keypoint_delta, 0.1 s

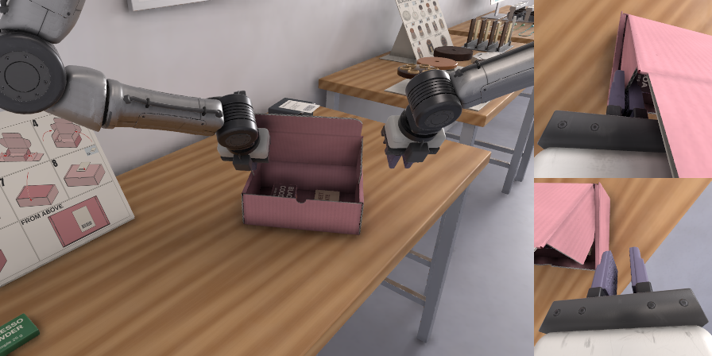R 257 381 745, -5 86 52, 100 3 5, 20. L -40 411 802, 12 76 63, 99 -2 -16, 2. Base. Camera 1351, -1 49 87, 100 1 0

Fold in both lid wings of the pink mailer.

R510497524484507475483509485 L500501501496500499505500498 B500500500
